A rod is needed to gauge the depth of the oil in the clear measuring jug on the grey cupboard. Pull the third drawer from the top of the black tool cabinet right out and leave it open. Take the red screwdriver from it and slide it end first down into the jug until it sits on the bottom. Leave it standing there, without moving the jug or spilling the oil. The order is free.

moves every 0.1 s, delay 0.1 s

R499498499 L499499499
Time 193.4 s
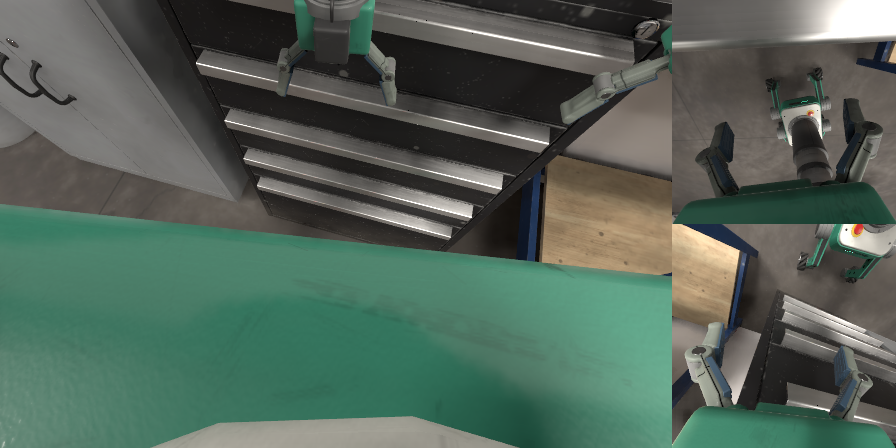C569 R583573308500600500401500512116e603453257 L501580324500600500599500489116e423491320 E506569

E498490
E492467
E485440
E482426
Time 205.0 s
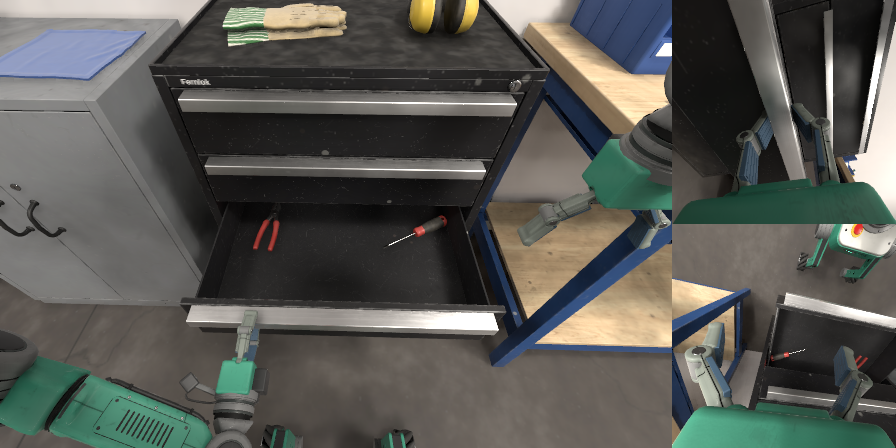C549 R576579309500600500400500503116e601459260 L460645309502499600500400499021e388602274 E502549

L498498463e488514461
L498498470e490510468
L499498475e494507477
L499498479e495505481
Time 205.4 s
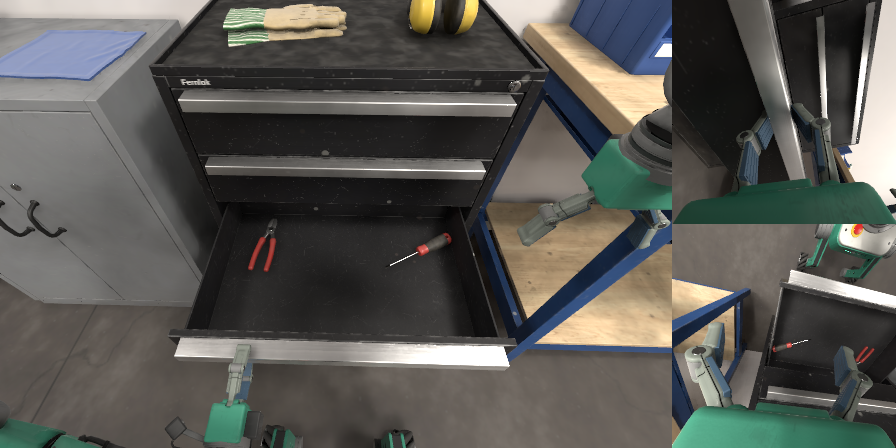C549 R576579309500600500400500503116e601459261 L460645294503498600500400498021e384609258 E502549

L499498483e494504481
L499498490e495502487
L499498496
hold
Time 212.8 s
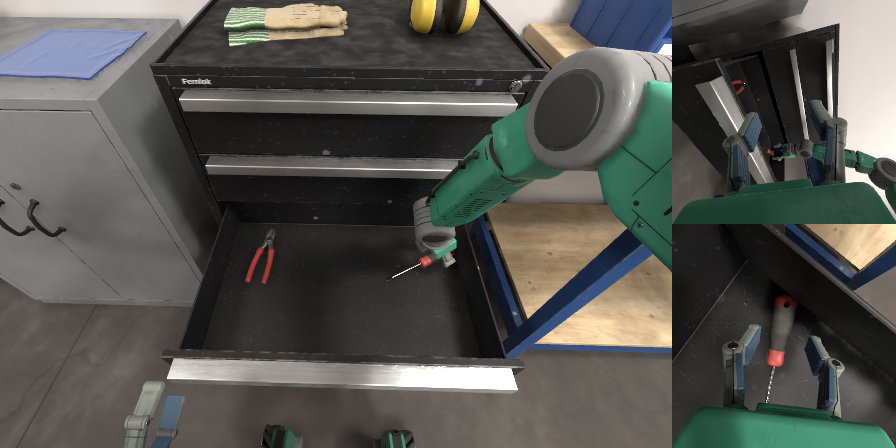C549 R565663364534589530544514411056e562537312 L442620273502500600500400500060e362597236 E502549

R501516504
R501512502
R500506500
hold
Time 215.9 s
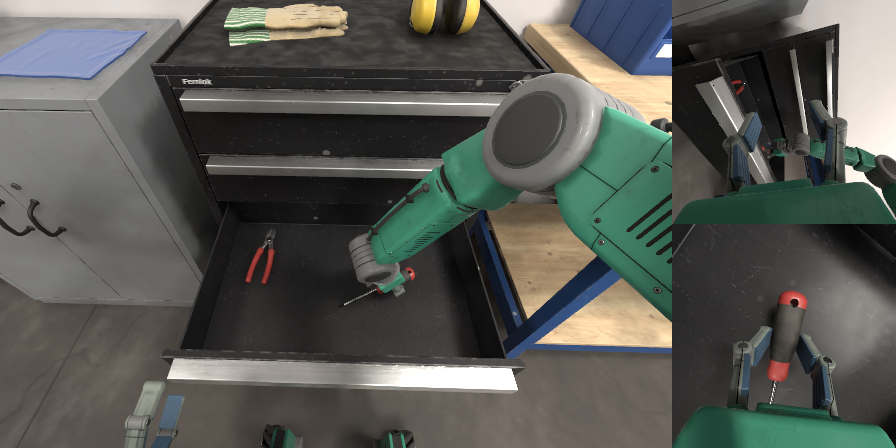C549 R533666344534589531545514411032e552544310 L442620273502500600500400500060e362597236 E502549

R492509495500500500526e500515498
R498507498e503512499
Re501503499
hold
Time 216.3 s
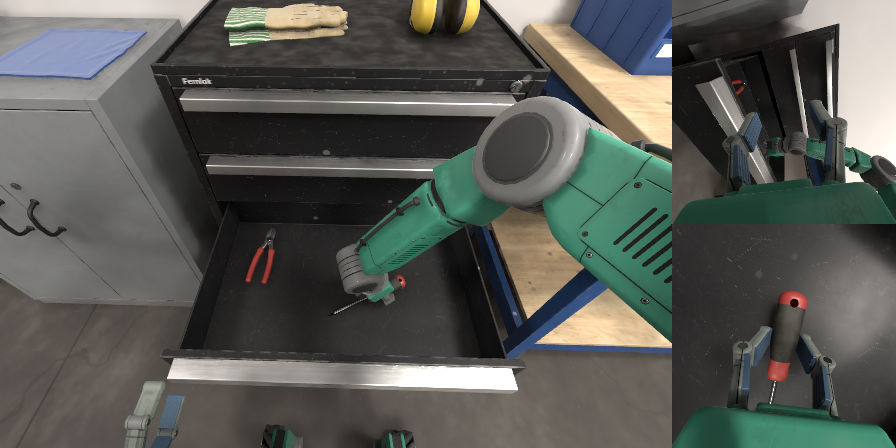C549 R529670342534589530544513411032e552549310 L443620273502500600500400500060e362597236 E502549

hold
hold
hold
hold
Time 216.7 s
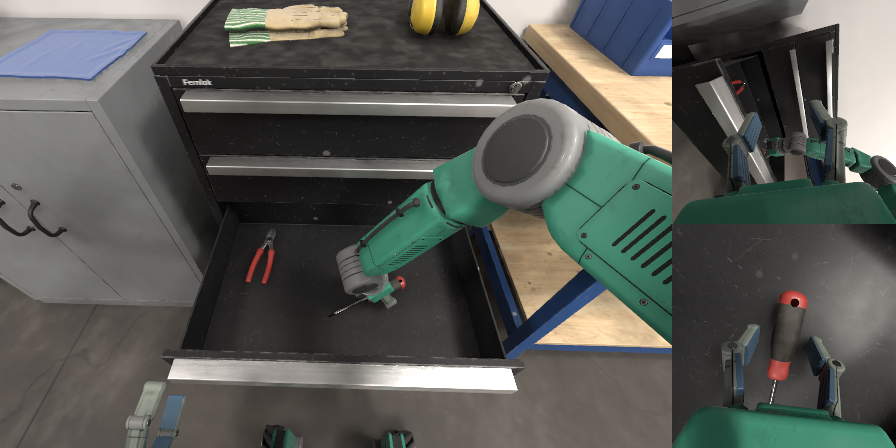C549 R529670342534589530545514412058e552549310 L443620273502500600500400500060e362598236 E502549

R503499500497500506500
R505499501493499512500
R507498502490499514500 L501498500
R506498502490499514500
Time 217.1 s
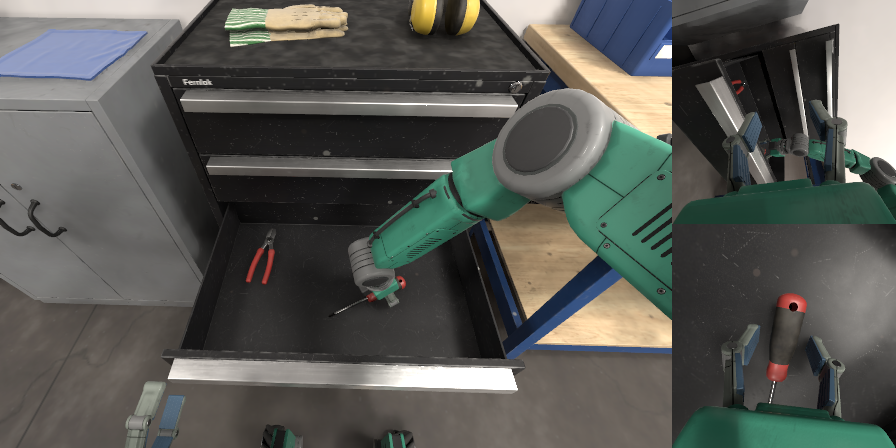C549 R531670343521595523544511411058e561547311 L443620273503500600500400500060e362598237 E502549

R505499502490499515500
R505499502491499515500
R505499502491499515500e542512498
R505499502490499514500
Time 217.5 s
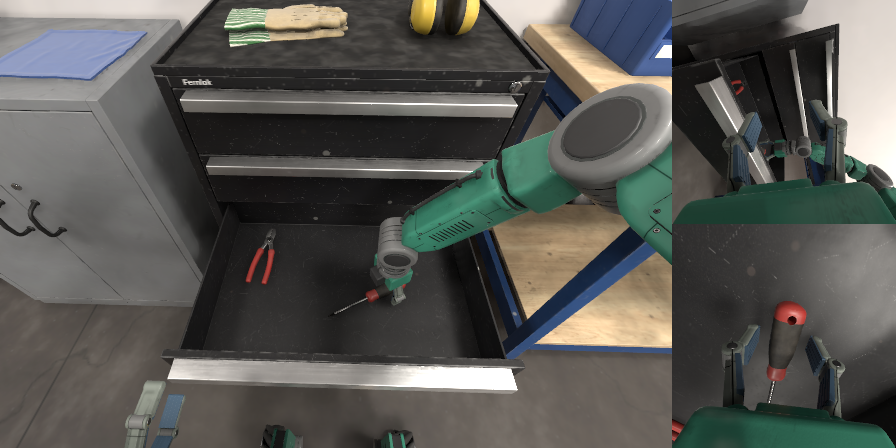C549 R532670344503599511543508410058e572547312 L442620273503500600500400500060e362597237 E502549

R506500501490500514500
R505499502491499515500
R505500501491499515500
R506500502490499514500
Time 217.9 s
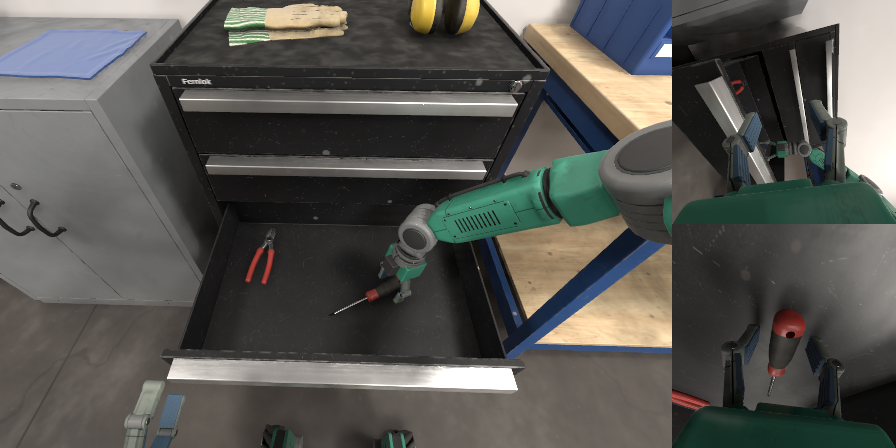C549 R534670345480598495542504410058e592557309 L442620273503500600500400500060e362597237 E502549

R506500502490499514500
R505500501492499514500
R503500500495499509500
hold
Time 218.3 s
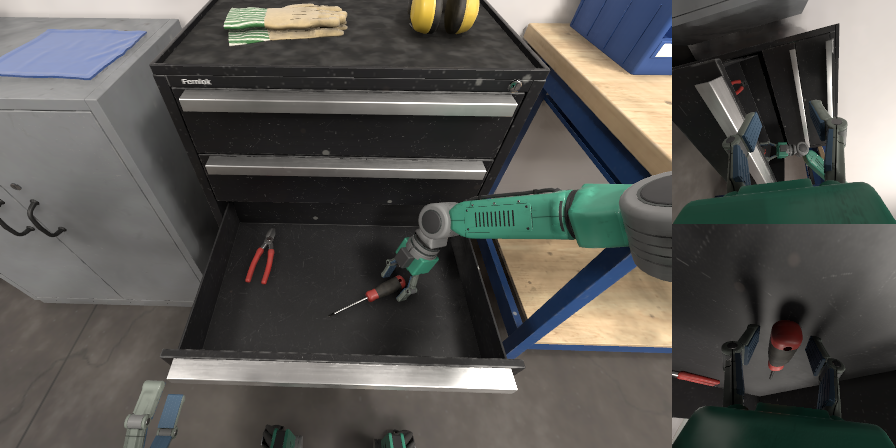C549 R536671346464592483543500410058e598567304 L442620273503500600500400500060e361597236 E502549

L500499499
R500499498500500500460
R500499499500500500460
R501498499500500500460
hold
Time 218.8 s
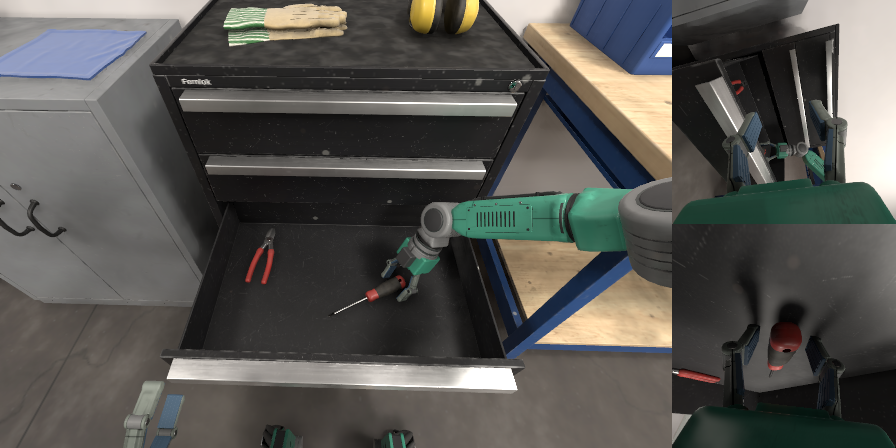C549 R536671346463591482543500410058e597568304 L442620273502500600500400500060e361597236 E502549

hold
R500499499500500500460
R500499499500500500490
R500499500500500500490
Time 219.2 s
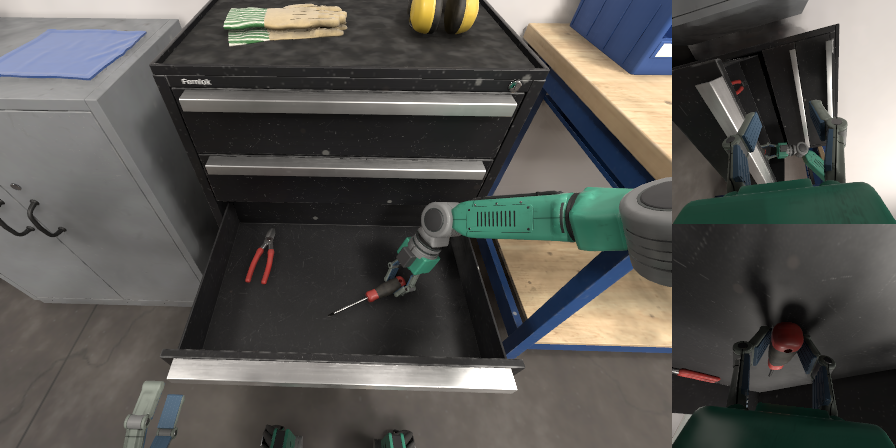C549 R536670346463591482544500410032e598567304 L442620273502500600500400500060e361597236 E502549

R500499500500500500490
hold
R500499499501501500500
hold
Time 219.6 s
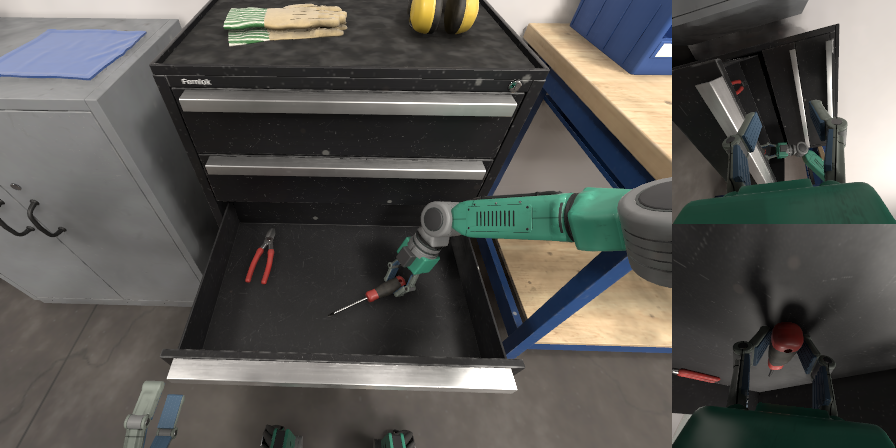C549 R536671346463591482544500410032e597568304 L442620273502500600500400500060e361597236 E502549

hold
hold
hold
E507491
E527467
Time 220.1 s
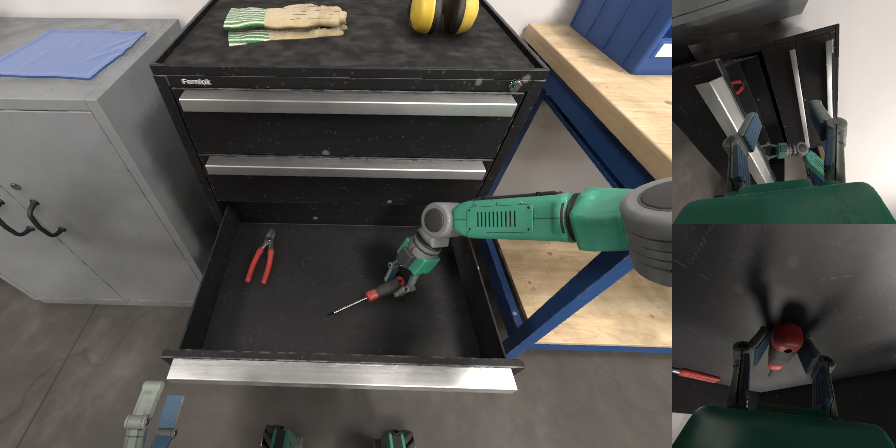C549 R536671346463591483543500410032e598567304 L442620273503500600500400500060e361597237 E502549

E554436
E576411
E582404
E569420
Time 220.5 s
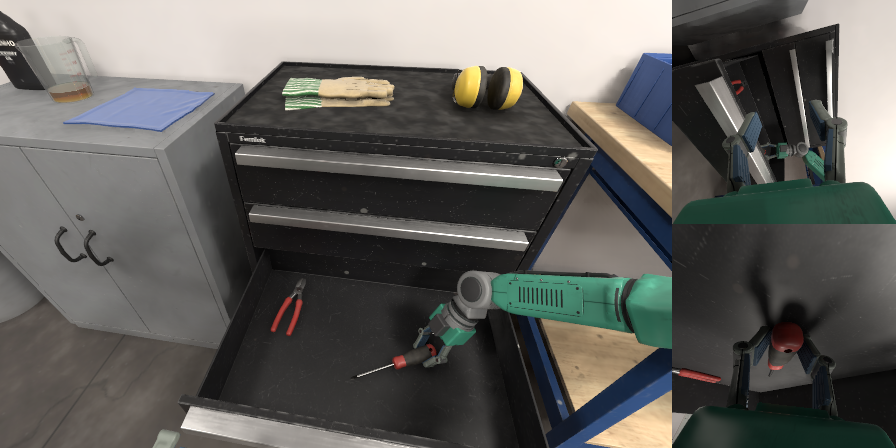C537 R556675335461591489527500404032e609572284 L451625280520500598500400500060e365602258 E512537

E543450
hold
hold
hold
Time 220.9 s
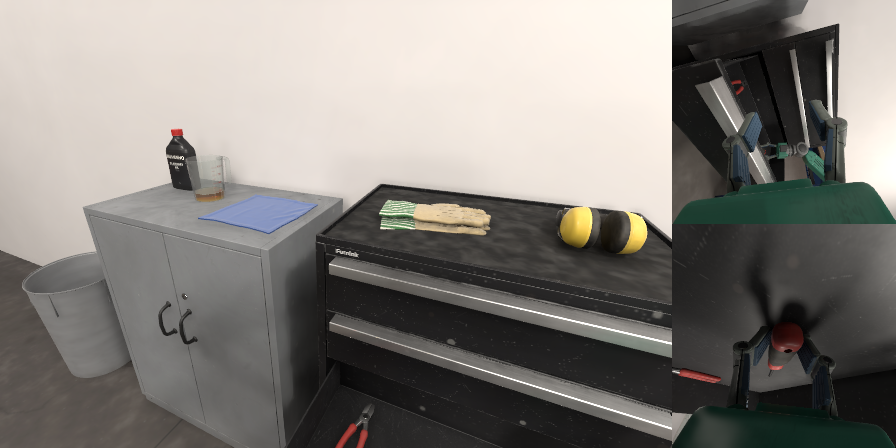C521 R580682318459591499504500400032e620579255 L465631289542500591500400500060e376609287 E526522

hold
hold
hold
R499486499501500499500
R496471499502499497500
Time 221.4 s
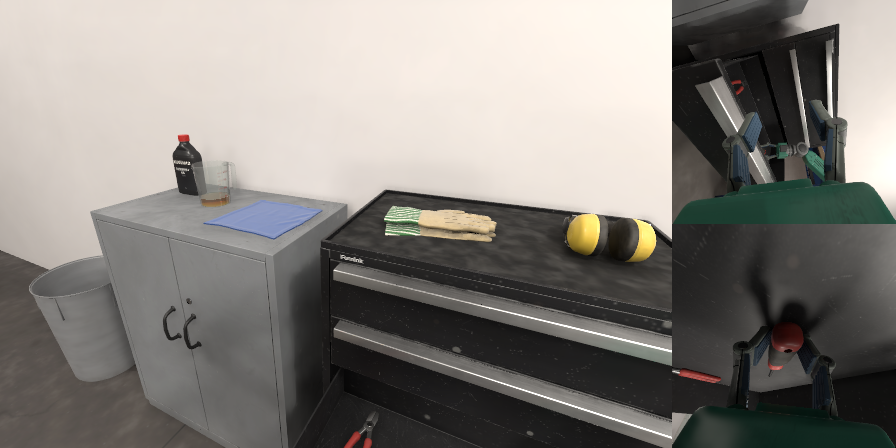C521 R580681317460592499503501400032e621577255 L465631289542500591500400500060e376609287 E526521

R493457499505498494500e514459502
R488450498507497491500e510449506
R485447499509496489500e503441509
R483447499510495487500e493437512 Le500500501
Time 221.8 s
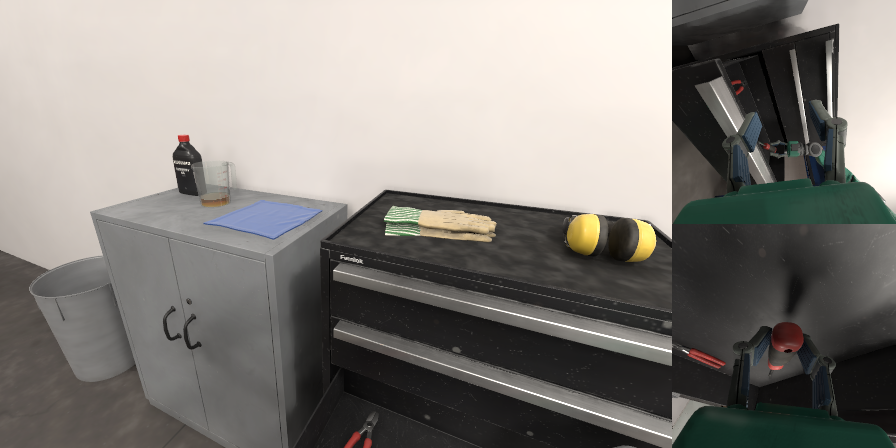C521 R576664317469595506507509401032e625562256 L465631289542500591500400500060e376609288 E526521

R483448500511494487500e486439512
R483448502511493487500e480442511
R484449504511492487500
R485448507511492487500
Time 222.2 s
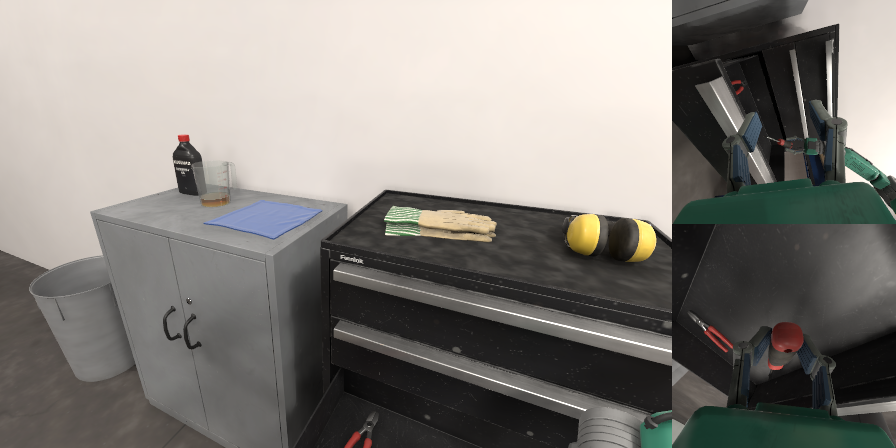C521 R569643318487597521519523405032e620535261 L465632289542500591500400500060e376609288 E526521

R487448510510492488500e478456501
R489447513509491488500e480462498
R491448516508491489500e481465496
R492447519507491489500e481468495
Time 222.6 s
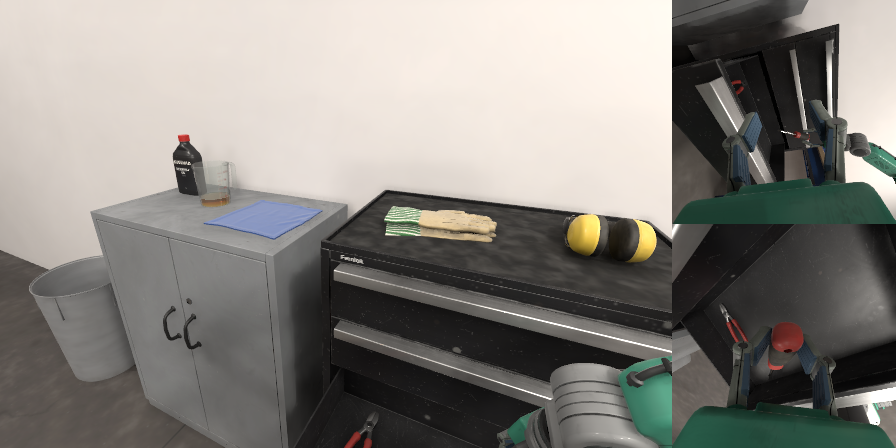C521 R564621323501594534536532412032e610515261 L465632289542500591500400500060e376609288 E526521

R495448521506492490500e482471494
R496449522506493490500e483475494
R498449523505493490500e485479495
R498449524504493490500e485482496
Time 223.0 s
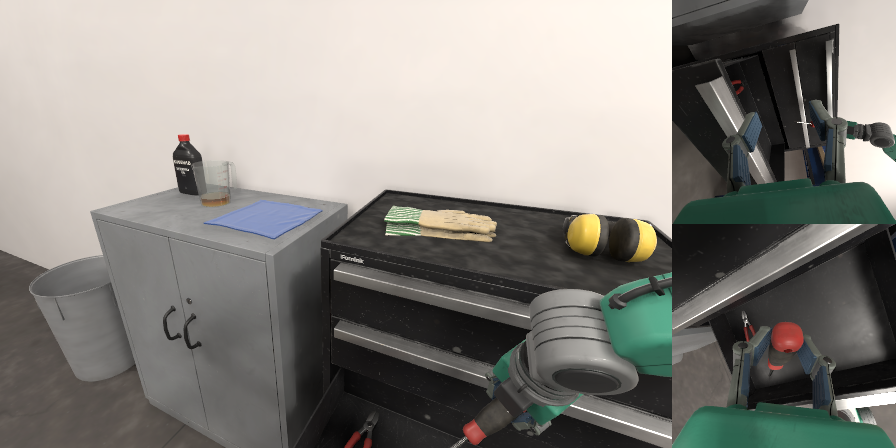C521 R561599332511590543551532420032e603502258 L465631289542500591500400500060e377609288 E526521

R499450524504494490500e485484496
R498450524504494490500e485487497
R498449524504494490500e485488498
R498449524505494490500e484489498
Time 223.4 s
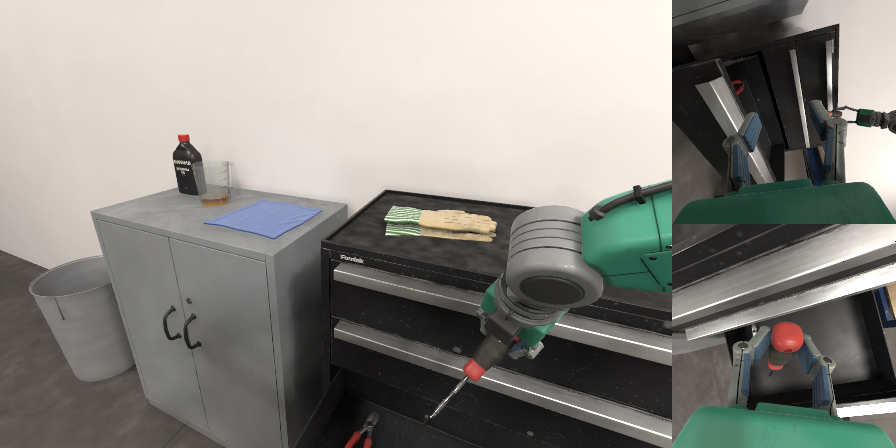C521 R560578343519585549563528427032e597495256 L465631289542500591500400500060e377609288 E526521

R497449523506494490500e483489498
R497448522506494490500e483490498
R496447521507493490500e484490498
R494447519508493490500e483490497
